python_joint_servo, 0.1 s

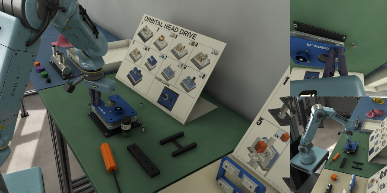R joints -14 21 33 114 -31 57 3, 384 283 66, 1 0 -100, -62 78 0, 8. Torso joints 423. Base. Camera 221 -458 542, 36 77 -52, 92 -40 5
arm.servo_j([-0.253, 0.366, 0.584, 1.992, -0.538, 0.993, 0.051])
arm.gripper.move(0.008)
torso.move(0.423)
base.move(0.000, 0.000, 0.000)

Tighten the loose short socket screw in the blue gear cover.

arm.servo_j([-0.346, 0.354, 0.468, 1.982, -0.486, 0.996, 0.475])
arm.gripper.move(0.000)
